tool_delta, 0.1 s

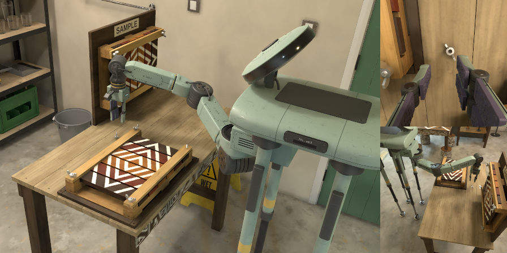R -252 890 1618, 0 100 0, -87 0 49, 33. Base. Camera 1006, 4 49 87, 100 -7 0

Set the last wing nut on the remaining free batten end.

R501510516500500456500
